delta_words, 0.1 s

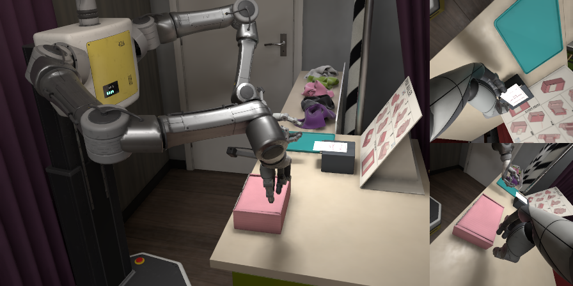R 115 582 941, 0 100 0, 37 0 93, 30, tips 15 28 134, 25 74 135, 7 73 136, -11 43 71. L 262 595 1382, 95 10 -30, 10 -99 -4, 24, tips 15 -31 134, 26 -70 135, 7 -71 135, -11 -43 72. Base. Camera 1581, -3 41 91, 100 7 0

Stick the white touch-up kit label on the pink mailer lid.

R right 0 close 1t500500500r500500500 L right 7 down 24 near 2 open 1t500500500i500500500m500500500r500500500 B500500500
